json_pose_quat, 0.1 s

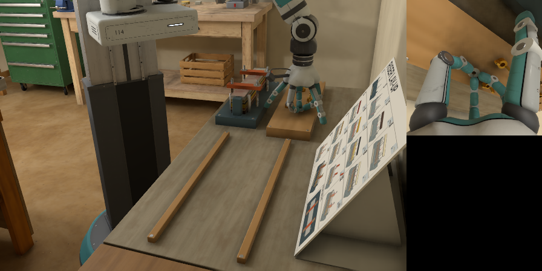R 469 408 7, -1 0 -100, -35 94 1, 17, tips 0 -16 132, 99 -32 140, 10 13 133, -10 14 132, -99 -32 140. Camera 1382 -328 491, -82 37 -44, 43 90 -5
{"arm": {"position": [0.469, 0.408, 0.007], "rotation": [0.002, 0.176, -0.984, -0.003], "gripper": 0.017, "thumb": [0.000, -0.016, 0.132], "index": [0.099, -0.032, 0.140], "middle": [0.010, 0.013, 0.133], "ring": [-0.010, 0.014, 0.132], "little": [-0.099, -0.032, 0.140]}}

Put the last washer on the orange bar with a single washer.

{"arm": {"position": [0.470, 0.408, 0.033], "rotation": [0.001, 0.177, -0.984, -0.003], "gripper": 0.002, "thumb": [0.000, -0.013, 0.130], "index": [0.095, -0.031, 0.142], "middle": [0.008, 0.010, 0.131], "ring": [-0.008, 0.011, 0.130], "little": [-0.096, -0.031, 0.142]}}
